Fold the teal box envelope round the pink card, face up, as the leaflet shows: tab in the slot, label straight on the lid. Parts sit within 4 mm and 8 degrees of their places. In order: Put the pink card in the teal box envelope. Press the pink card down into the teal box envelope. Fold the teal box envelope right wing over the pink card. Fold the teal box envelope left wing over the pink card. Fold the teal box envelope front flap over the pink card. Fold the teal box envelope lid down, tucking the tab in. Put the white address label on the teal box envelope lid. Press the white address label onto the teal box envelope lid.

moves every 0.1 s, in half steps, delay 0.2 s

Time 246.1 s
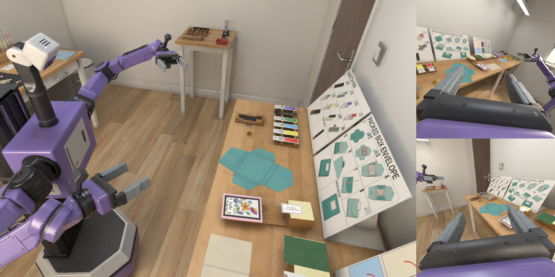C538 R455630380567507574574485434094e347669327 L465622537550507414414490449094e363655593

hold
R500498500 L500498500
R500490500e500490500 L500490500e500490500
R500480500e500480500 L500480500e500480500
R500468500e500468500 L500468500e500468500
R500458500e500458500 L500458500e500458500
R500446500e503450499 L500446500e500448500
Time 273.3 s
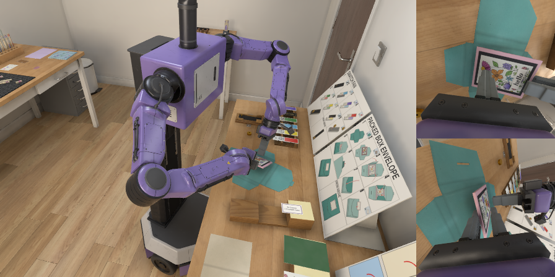C538 R549686454540561568533421551026e466626366 L561693472482594472449466421000e583613566

R491550485486500508500 L500526500
R489538484486500508500 L500520500
R488524478485500509500 L500516500
R482514475479502511500 L500514500
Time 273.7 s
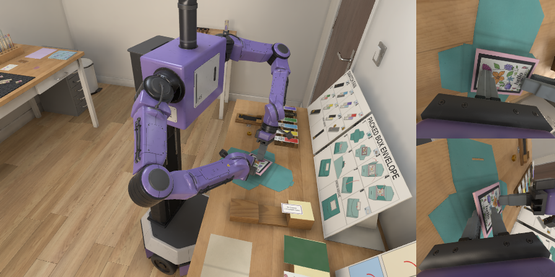C538 R548693452538567564536426556026e467627367 L560697472482594472449466421000e583615564

R480506471474504512497 L500514500
R476502471467504515500
R503500502503500499497 L501500498500500500510
L501500498500500500505
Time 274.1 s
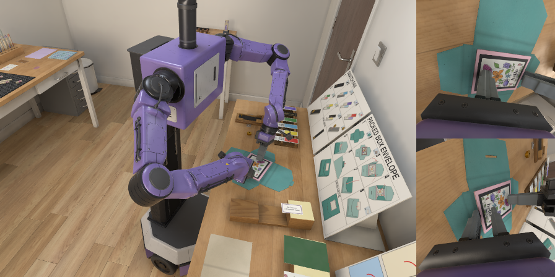C538 R545696449534576556541435564023e467624366 L560698472482594472449466421000e583615564

R515502514517498492497
hold
R502500501503500499497
R500500500500500500500
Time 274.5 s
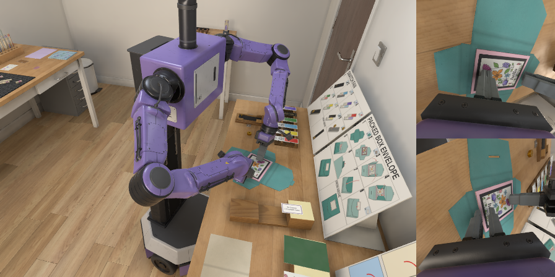C538 R545696449535574558540433562017e468625366 L560698472482594472449466421000e583615564

R500500500500500500497
hold
R500500500500500500497
hold
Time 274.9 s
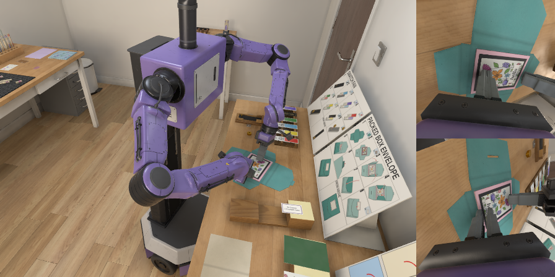C538 R546696449535573558540432562011e468625366 L560698472482594472449466421000e583615564

R500500500500500500497
hold
hold
R495498497490500505500
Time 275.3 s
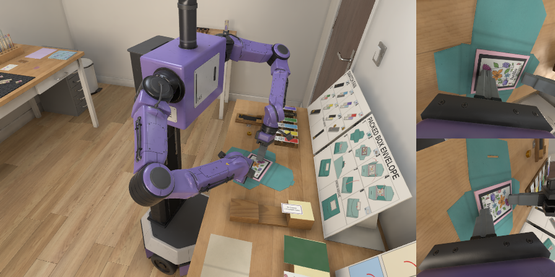C538 R546696449535573558540432562000e468625366 L560698472482594472449466421000e583615564

R491498492478500512500
R487496490468500518500e531492503
R486496484463502522500
R486496484460502523500
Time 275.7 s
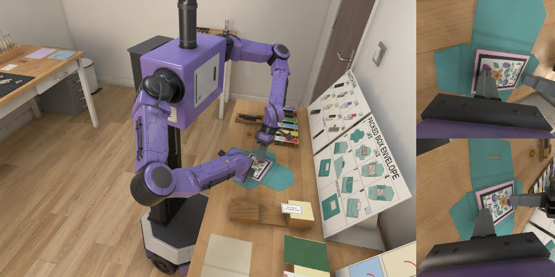C538 R544696449531580552543440567000e470624366 L560698472482594472449466421000e583615564

R484500483460502523500
R481508481468502518500
R476520478478500512500
R475526480 L500502500
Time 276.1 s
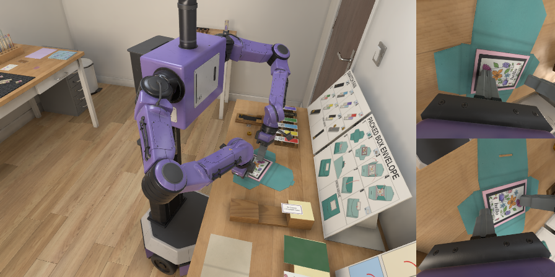C538 R542696446521592534549460577000e477622367 L561698472482594472449466421000e583615564

R478526482 L500504500
R486520489497500501500 L499506502
hold
L502506504
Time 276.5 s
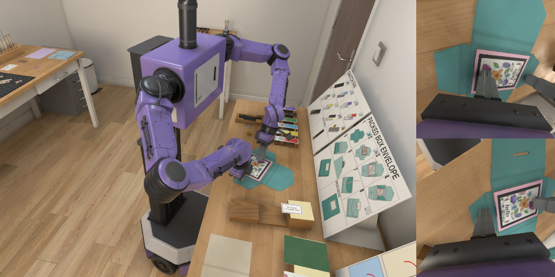C538 R538699443519594529550465579000e477622367 L561698472482594471449466421000e583615564

L504506505
L504506505500500500500
R495506497 L504506505
R485496486495500504500
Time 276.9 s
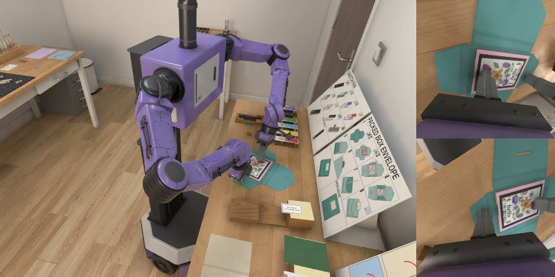C538 R538699443519594529550465579000e477622366 L561698472482594471449466421000e583615565

R473484472489500510500 L503510502
R466484460479500515500
R467490458469500521500e525478501 L502510501
R469502462461500525500e549486512
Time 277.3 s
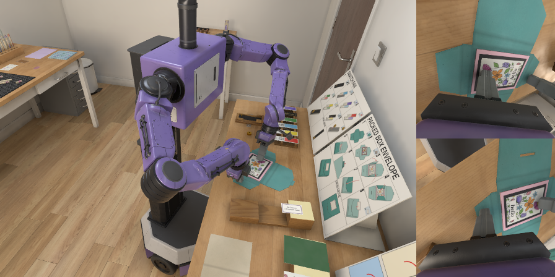C538 R535698440516596525551470581000e475619365 L561698472482594471449465421000e583615565

R472508466457500528500
R479510473466500521500
R490508487
R498508496
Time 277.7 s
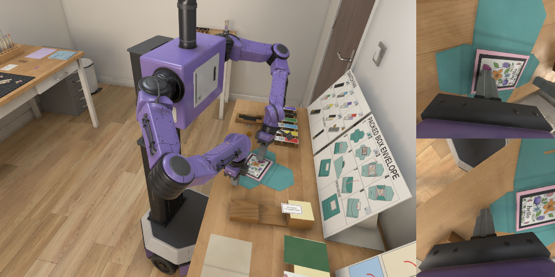C538 R530698435503600505554494584000e483617367 L561698472482594471449466421000e583615565

R502504501496500502500
R502504501
hold
R502502501
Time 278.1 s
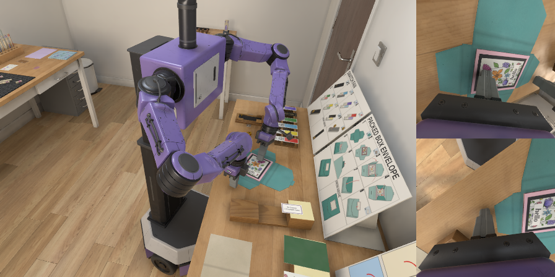C538 R530699434500600500554499584000e486617368 L561698472482594471449466421000e583615565

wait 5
R503502499
hold
hold
R503500499
hold
hold
R507504504
R513506510
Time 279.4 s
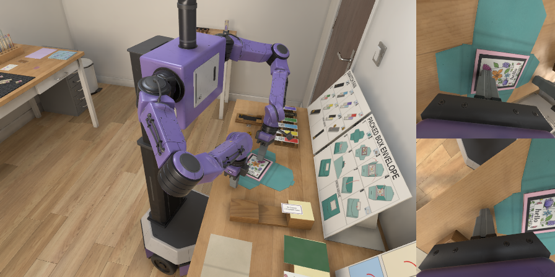C538 R530700434500600500554500584000e486617368 L561698472482594471449466421000e583615565

R513508513500502500500
R510504513
R508500510
hold
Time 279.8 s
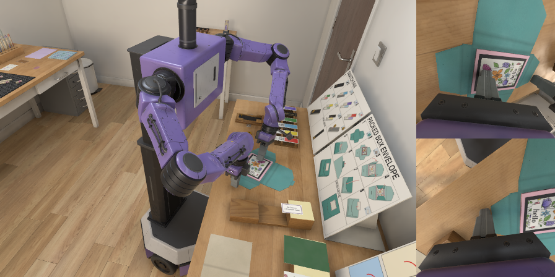C538 R531700436500600500554500584000e488618369 L561698472482594471449466421000e583615565

R503496502
R503490502
R505482503
R506474506
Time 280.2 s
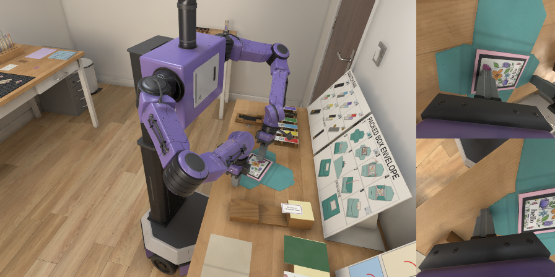C538 R532700436500600500554500584000e489618370 L561698472482594471449466421000e583615565

R510470513
R511470516
R506484506
R498502492
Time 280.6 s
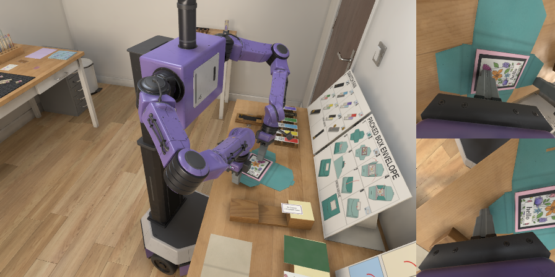C538 R533695438500600500554500584000e490616370 L561698472482594471449466421000e583615565

R493524484e478514494
R492536486
R496532491
R499520494
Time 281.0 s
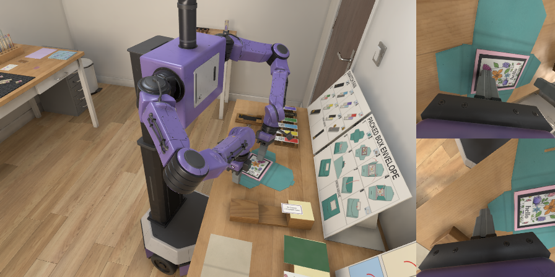C538 R532697436500600500554500584000e488617369 L561698472482594471449466421000e583615565

R501510498
hold
hold
hold
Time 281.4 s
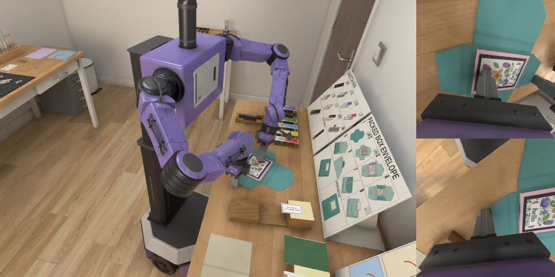C538 R531700436500600500554500584000e488618369 L561698472482594471449466421000e583615565

R504500505
R508496510
R511480516
R513464520
R522454530
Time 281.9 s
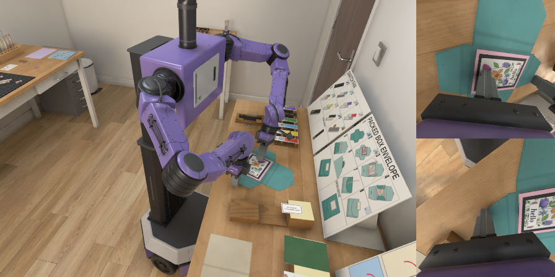C538 R532699437500600500554500584000e489618370 L561698472482594471449466421000e583615565

R527456540
R530478547
R531502545
R522528530
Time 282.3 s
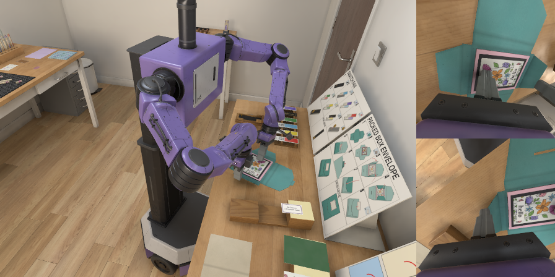C538 R536693443500600500554500584000e494615372 L561698472482594471449466421000e583615565

R510540513e511530516
R500544500
R495538492
R498526496
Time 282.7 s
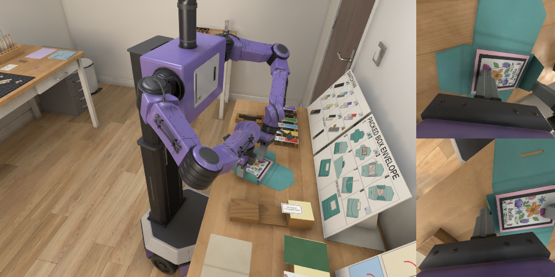C538 R537698445500600500554500584000e498619375 L561698472482594471449466421000e583615565

R503514502
R506500506
R506494506
R506488506
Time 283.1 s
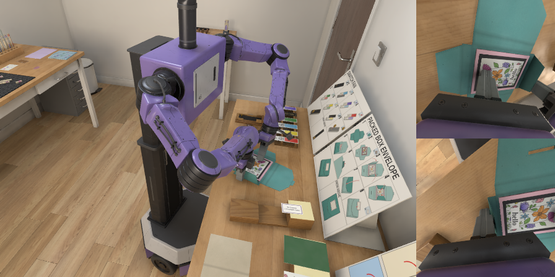C538 R537700445500600500554500584000e498621375 L561698472482594471449466421000e583615565

R507484507
R510482511
R512482515
R515486518
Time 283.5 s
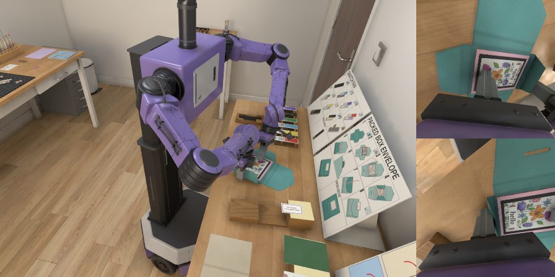C538 R538699445500600500554500584000e498620375 L561698472482594471449466421000e583615565

R515492518
R511492516
R510488513
R518488528
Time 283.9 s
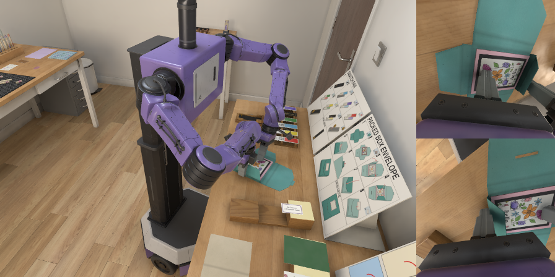C538 R539697448500600500554500584000e501619377 L561698472482594471449466421000e583615565

R529492544
R539500559
R539502562e547518550
R529510544
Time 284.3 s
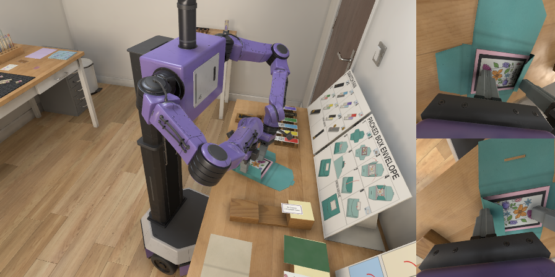C538 R543695454500600500554500584000e506619381 L561698472482594471449466421000e583615565

R515516521
R505524503
R500526496498500499500
R497518493493500489500
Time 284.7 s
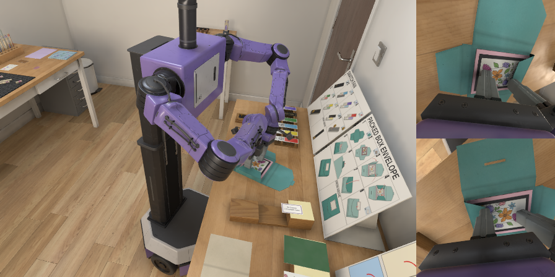C538 R546697459500600500554500584000e510622386 L561698472482594471449466421000e583615565

R495510490486500477500
R494508487481500470500
R492506486479500466500
R495506490477500465500 L500500500
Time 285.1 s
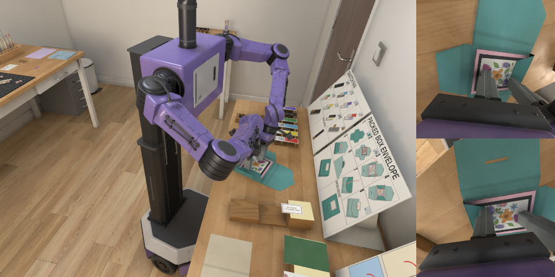C538 R546698458510599494554499584000e511621386 L561698472482594471449465421000e583615565

R497506493475500464500e527490528 L503490507503500499500
R498506496475500464500 L514486527513500494500
R497506498477502465500 L528484550523500486500
R497508498482502475500 L539488571531500479500
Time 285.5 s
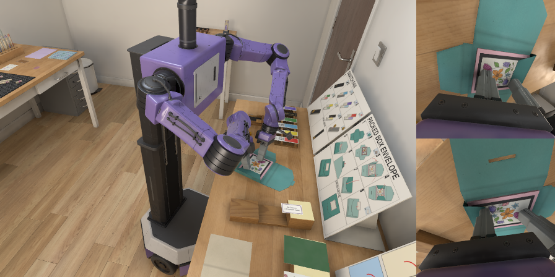C538 R546697458530594482554499584000e515618390 L561697473482594472449467421000e583614565

L545490579535500477500
R497510498498500496500 L545496584537500478500
L546502582534500479500
L540514572526500485500
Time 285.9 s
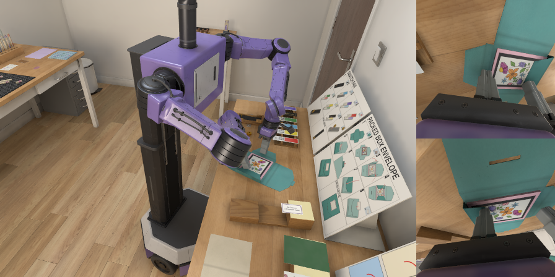C538 R545697458540588475554499584000e518616394 L569696487495599491446490416000e583608567

L533524558
L521524534
L509518515
L503510502
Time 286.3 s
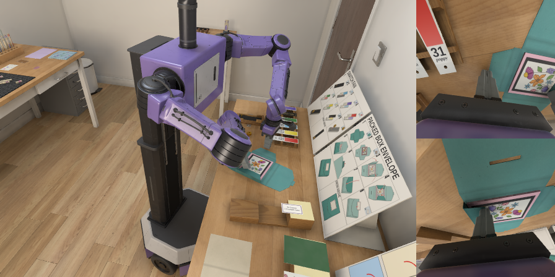C538 R545697458541588475554499584000e518616394 L573699495500600500446500416000e583605569

L499506497
L499504497
hold
hold
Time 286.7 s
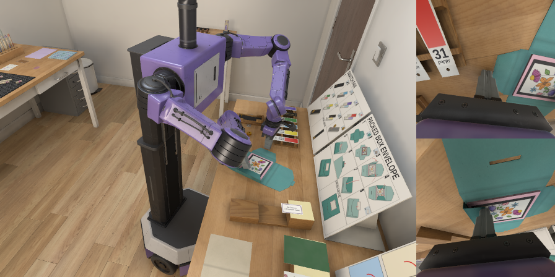C538 R545697458541588475554499584000e518616394 L573700495500600500446500416000e583606569

hold
L500506496
L500508493
L499508490
L497504489
hold
